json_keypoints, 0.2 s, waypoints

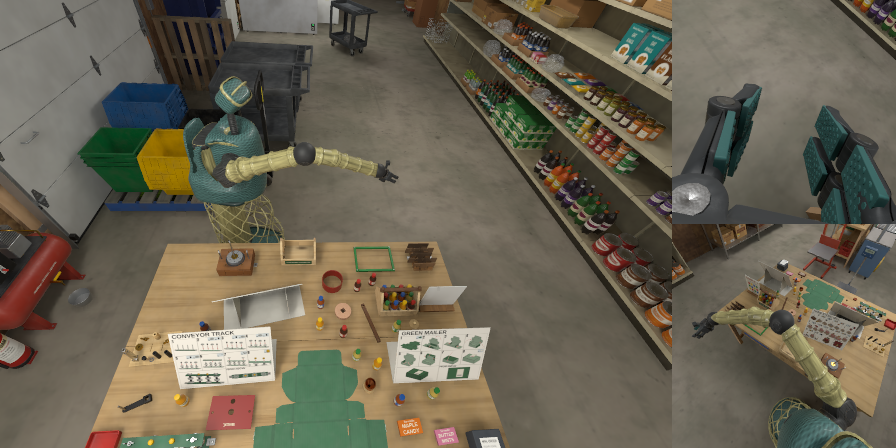R 1026 119 304, 44 64 -63, 82 -57 -1, 50. Base. Camera 854 -1429 1518, -7 66 -75, 98 17 6
{"arm": {"points": [973.5, 42.6, 379.5, 997.4, 139.1, 303.8, 1054.7, 99.4, 303.3]}, "base": [0.0, 0.0, 0.000]}

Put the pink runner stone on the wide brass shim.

{"arm": {"points": [973.4, 43.0, 379.5, 997.2, 139.6, 303.9, 1054.6, 99.8, 303.3]}, "base": [54.0, -1.3, -0.054]}
